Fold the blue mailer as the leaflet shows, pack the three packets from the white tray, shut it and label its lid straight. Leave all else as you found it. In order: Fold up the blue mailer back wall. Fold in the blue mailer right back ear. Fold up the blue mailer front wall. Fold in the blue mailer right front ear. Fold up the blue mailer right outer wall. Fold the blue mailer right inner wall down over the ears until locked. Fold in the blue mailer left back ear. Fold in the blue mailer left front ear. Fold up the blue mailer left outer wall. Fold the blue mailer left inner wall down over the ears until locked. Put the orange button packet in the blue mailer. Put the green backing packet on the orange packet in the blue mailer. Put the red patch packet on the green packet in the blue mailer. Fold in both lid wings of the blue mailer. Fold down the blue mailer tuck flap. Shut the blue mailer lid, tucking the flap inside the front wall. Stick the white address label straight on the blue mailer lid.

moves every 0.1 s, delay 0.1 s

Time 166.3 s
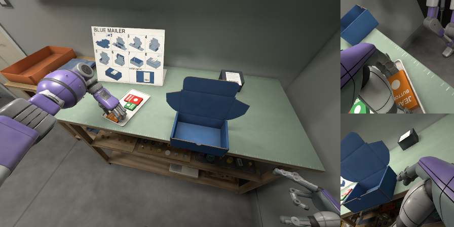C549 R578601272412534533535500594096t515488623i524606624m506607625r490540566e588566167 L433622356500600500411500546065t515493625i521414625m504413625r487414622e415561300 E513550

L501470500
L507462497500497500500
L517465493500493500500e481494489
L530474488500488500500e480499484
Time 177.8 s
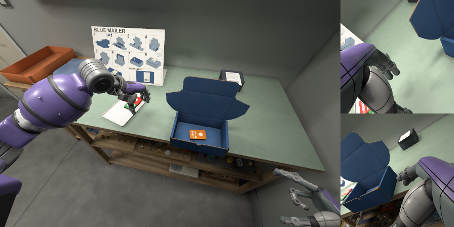C549 R578601272412535533535500594096t515488623i524606624m506607625r490540566e588566167 L470597351501600500453500412065t515493625i521413625m504413626r487412622e402567283 E513550

L492501510500482501500
L492501510500481501500
L492501510500481501500
L492501510500481500500
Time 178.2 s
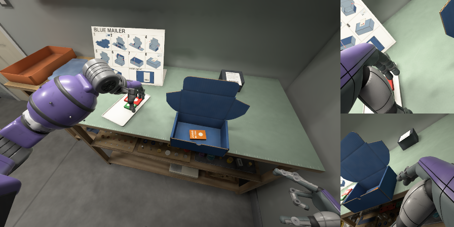C549 R578601272412535533535500594096t515488623i524606624m506607625r490540566e588566167 L466597356500600499479499402065t515493625i521413625m504413626r487412622e405569285 E513550

L492501510501482500500
L491501510501481500500
L491501510500481501500
L492501510500482501500e511502508
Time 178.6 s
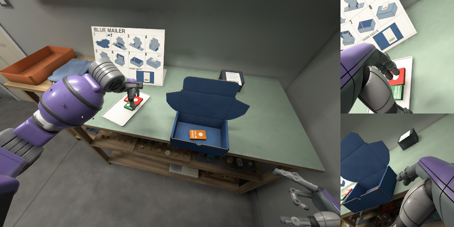C549 R578601272412535533535500594096t515488623i524606624m506607625r490540566e588566167 L462598360500600500507500400065t515493625i521413625m504413626r487412622e410572287 E513550

L492501510500482501500e511501508
L492501510500481500500
L492501510500481500500
L492501510500482500500
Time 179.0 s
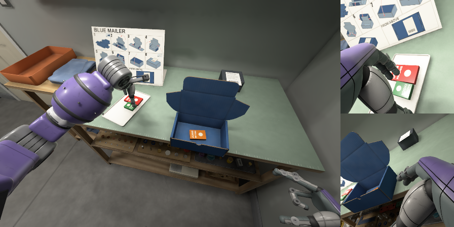C549 R578602272412535533535500594096t515488623i524606624m506607625r490540566e588566167 L459598364501600500535500406065t515493625i521413625m504413626r487412622e415573291 E513550

L492501510500481501500
L491502510500481501500
L492501510500482501500
L492501510500481500500
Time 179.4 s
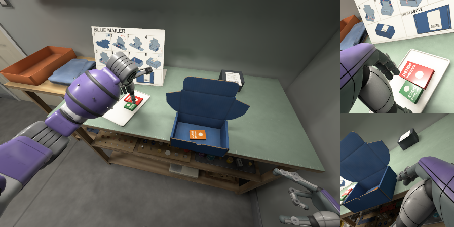C549 R578602272412535533535500594096t515488623i524606624m506607625r490540566e588566167 L455599369500600499559499419065t515493625i521413625m504413626r487412622e422574295 E513550

L492501510501481500500
L492503510500481501500
L492504510500481501500
L492508510500482500500
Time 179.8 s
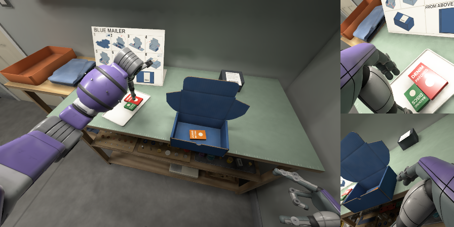C549 R578602272412535533535500594096t515488623i524606624m506607625r490540566e588566167 L452600373500600500580500440065t515493625i521413625m504413626r487412622e429573299 E513550

L492513509500482500500
L494525507500487501500e511502503
L497535504501493501500e507507498
L499529501e503507495
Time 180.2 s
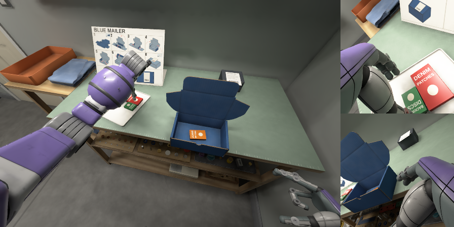C549 R578601272412535533535500594096t515488623i524606624m506607625r490540566e588566167 L449610376500600500590500456066t515493625i521413625m504413626r487412622e434574300 E513550

L500511500
L500502500500500500500
hold
hold
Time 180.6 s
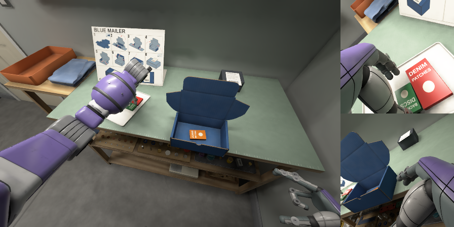C549 R578602272412535533535500594096t515488623i524606624m506607625r490540566e588566167 L449613376500600500590500457066t515493625i521413625m504413626r487412622e435575300 E513550

hold
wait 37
L499508498
L498516496
L498518497
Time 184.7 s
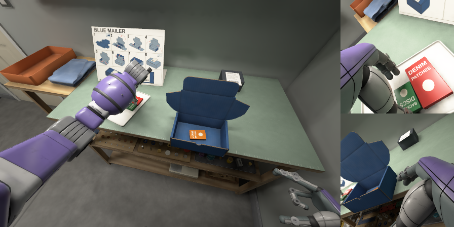C549 R578602272412534533535500594096t515488623i524606624m506607625r490540566e588566167 L449616375500600500590500457066t515493625i521413625m504413626r487412622e434576298 E513550

L499515499
L500513499
L500510500
L500506500
